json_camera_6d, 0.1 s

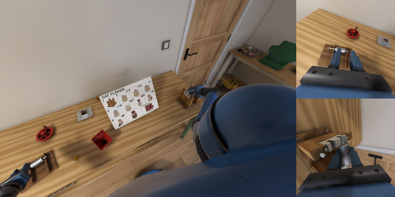R 372 -70 981, -35 -14 93, -30 -92 -26, 29. L -645 363 579, -54 -11 83, 75 -52 42, 30. Base. Camera 864, 0 -63 -78
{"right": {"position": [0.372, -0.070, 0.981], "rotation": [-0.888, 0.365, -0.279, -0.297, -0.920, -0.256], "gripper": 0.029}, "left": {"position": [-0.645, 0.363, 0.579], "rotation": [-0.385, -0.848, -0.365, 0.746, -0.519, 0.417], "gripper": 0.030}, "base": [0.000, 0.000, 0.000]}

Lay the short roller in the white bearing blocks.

{"right": {"position": [0.372, -0.064, 0.989], "rotation": [-0.888, 0.366, -0.278, -0.297, -0.919, -0.258], "gripper": 0.021}, "left": {"position": [-0.645, 0.364, 0.579], "rotation": [-0.385, -0.847, -0.366, 0.746, -0.519, 0.417], "gripper": 0.030}, "base": [0.000, 0.000, 0.000]}
